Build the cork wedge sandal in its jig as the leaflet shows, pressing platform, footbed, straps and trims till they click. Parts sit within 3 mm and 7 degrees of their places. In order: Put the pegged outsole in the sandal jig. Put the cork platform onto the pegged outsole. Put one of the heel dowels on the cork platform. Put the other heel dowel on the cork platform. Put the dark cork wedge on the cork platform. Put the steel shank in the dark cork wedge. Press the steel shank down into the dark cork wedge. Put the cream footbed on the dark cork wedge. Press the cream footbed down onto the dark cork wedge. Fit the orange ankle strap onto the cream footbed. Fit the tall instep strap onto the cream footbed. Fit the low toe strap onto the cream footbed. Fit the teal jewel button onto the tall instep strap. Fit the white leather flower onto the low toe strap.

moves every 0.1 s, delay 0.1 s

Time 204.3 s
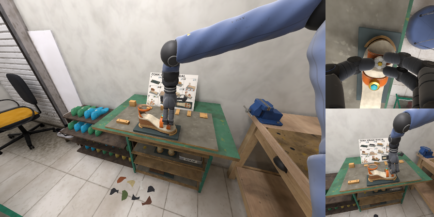C530 R509592376502600500479501402015t500479658i515516659m485517660e607474340 E491530

R499501499
R499501499
R499500499
hold
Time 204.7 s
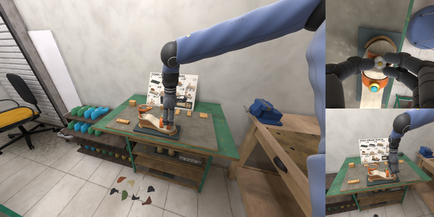C530 R509593376502600500479501402015t500479658i515516659m485517660e607474341 E491530

hold
hold
Rt500503499i500498499m500497498
R498499498
hold
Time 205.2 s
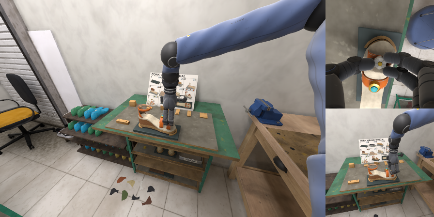C530 R509593376502600500479501402014t500479658i515516659m485517660e607474341 E491530

hold
hold
R499500499t500505499i500497499m500496499
R499502499t500508497i500494498m500494498
R499503499t500510496i500493497m500492497
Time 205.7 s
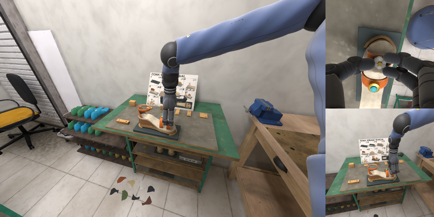C530 R509594376502600500479501402013t500480658i515515659m485516660e607474341 E491530

R499504499t500510495i500491496m500491496
R499505499t500511495m500490496
R499506498t500512494i500490495
R499506498i500491496m500490496
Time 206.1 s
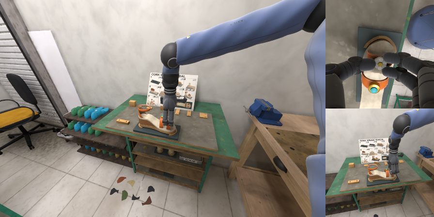C530 R509594376502600500479501402011t500481657i515515659m485515659e607475342 E491530

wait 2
R498503499
R498501498
R498500498
R499498498
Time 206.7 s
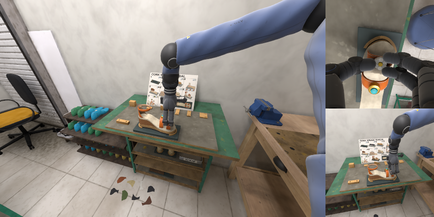C530 R509594376502600500479501402011t500481657i515515659m485515659e607475341 E491530

R499496498
R499494498
hold
R499496499
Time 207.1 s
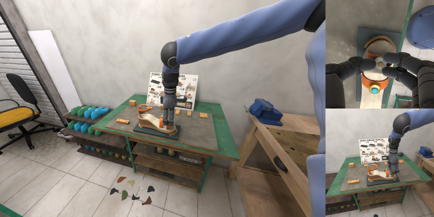C530 R509593376502600500479501402011t500482658i515515659m485516660e607474341 E491530

hold
hold
R499501499t500508496i500493497m500492496
R499504499t500503499i500497499m500497499
R499504499t500499500i500501500m500501500
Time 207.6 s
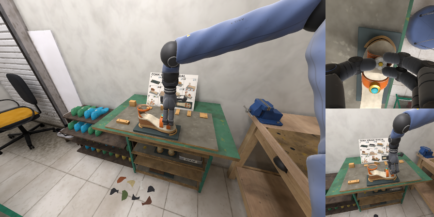C530 R509594376502600500479501402011t500481658i515515660m485516660e607475341 E491530

Rt500498500i500502500m500502500
Rt500497500i500504500m500503500
R499500498t500496500i500505500m500504500
R499495498t500492501i500511501m500510501e500497497
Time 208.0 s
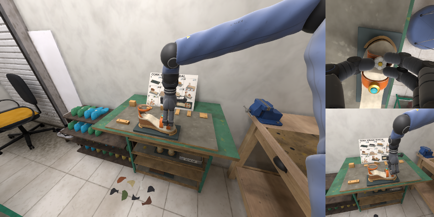C530 R509594376502600500479501402017t500478658i515517659m485518659e607475342 E491530

R499490498t500492501i500511501m500511501
R499486498t500496500i500506500m500506500
R499488499t500500501i500501500
R499493499t500502500m500499500
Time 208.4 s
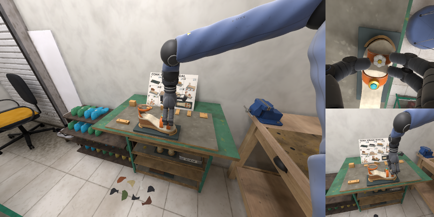C530 R509590376502600500479501402034t500471658i515527660m485527660e607472339 E491530

Rt500501500
hold
hold
R499489499t500491501i500509501m500509501
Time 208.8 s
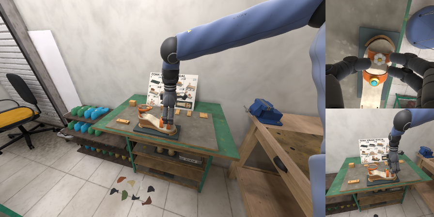C530 R509590376502600500479501402031t500472658i515526660m485526660e607472339 E491530

R500478499501501500500t500488507i500517513m500517513
R502468498502501500500t500479517i500523517m500523517e506487485
R505462496505500501500t500476516i500519513m500519513e512484478
R514454494513500503500i500513506m500513506e531485465
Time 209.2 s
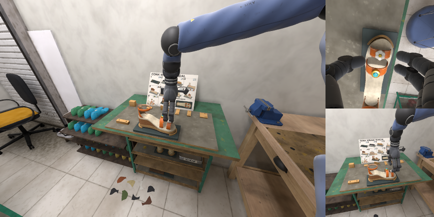C530 R510578375501600504478504402075t500451673i515549676m485549676e610467332 E491530

R525453491522500505500i500509502m500509502e551491454
R533463489527499507500e563502451
R533478489528499507500t500498500
R525494492522500506500t500499500
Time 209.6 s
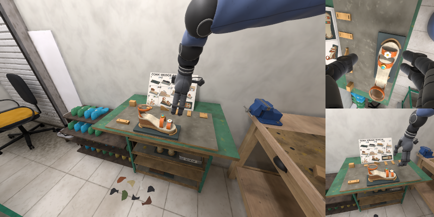C530 R522562373492592539477536410094t500441677i515557678m485557678e633466313 E491530

R515504495515500504500
R505505498507500501500
hold
hold
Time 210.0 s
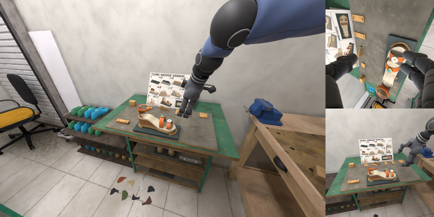C530 R526564373489585551476548416094t500441677i515558678m485558678e640470310 E491530

hold
R500499498
hold
hold
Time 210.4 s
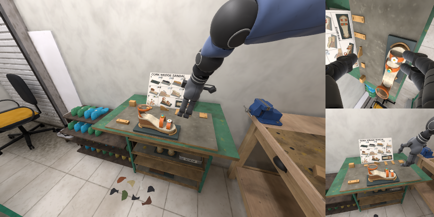C530 R526564372489585551476548415094t500441677i515558678m485558678e640470310 E491530

hold
hold
hold
hold
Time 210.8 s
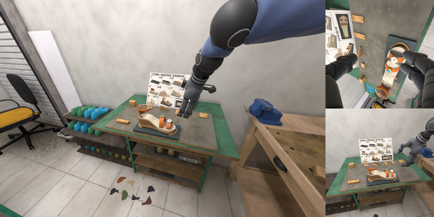C530 R526564372489585551476547415094t500441677i515558678m485558678e640470310 E491530

hold
hold
hold
hold
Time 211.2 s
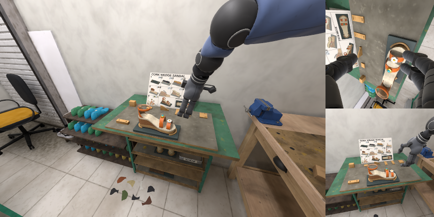C530 R526564372489585551476547415094t500441677i515558678m485558678e640470310 E491530

done
